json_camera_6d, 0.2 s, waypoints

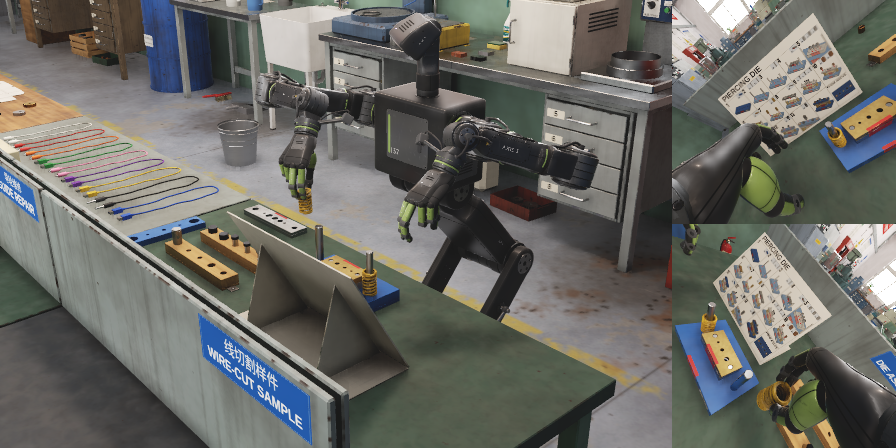R -79 -81 1970, 3 91 41, -38 39 -84, 29, tips 15 24 124, 23 68 125, 6 67 125, -10 43 56, -22 42 50. L 187 12 1759, 2 91 41, 77 -28 57, 69, tips 15 -5 124, 23 -88 125, 6 -89 126, -10 -40 66, -21 -39 59. Base. Camera 939, -3 -91 -41
{"right": {"position": [-0.079, -0.081, 1.970], "rotation": [0.924, 0.134, -0.359, -0.382, 0.391, -0.837], "gripper": 0.029, "thumb": [0.015, 0.024, 0.124], "index": [0.023, 0.068, 0.125], "middle": [0.006, 0.067, 0.125], "ring": [-0.010, 0.043, 0.056], "little": [-0.022, 0.042, 0.050]}, "left": {"position": [0.187, 0.012, 1.759], "rotation": [-0.638, -0.304, 0.708, 0.770, -0.278, 0.574], "gripper": 0.069, "thumb": [0.015, -0.005, 0.124], "index": [0.023, -0.088, 0.125], "middle": [0.006, -0.089, 0.126], "ring": [-0.010, -0.040, 0.066], "little": [-0.021, -0.039, 0.059]}, "base": [0.000, 0.000, 0.000]}

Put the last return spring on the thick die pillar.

{"right": {"position": [-0.056, -0.067, 1.940], "rotation": [0.924, 0.133, -0.359, -0.382, 0.386, -0.840], "gripper": 0.014, "thumb": [0.016, 0.035, 0.122], "index": [0.023, 0.062, 0.124], "middle": [0.006, 0.062, 0.123], "ring": [-0.010, 0.043, 0.056], "little": [-0.021, 0.041, 0.051]}, "left": {"position": [0.187, 0.012, 1.759], "rotation": [-0.637, -0.303, 0.708, 0.770, -0.276, 0.575], "gripper": 0.068, "thumb": [0.015, -0.005, 0.124], "index": [0.023, -0.088, 0.125], "middle": [0.006, -0.089, 0.126], "ring": [-0.010, -0.040, 0.066], "little": [-0.021, -0.039, 0.059]}, "base": [0.000, 0.000, 0.000]}
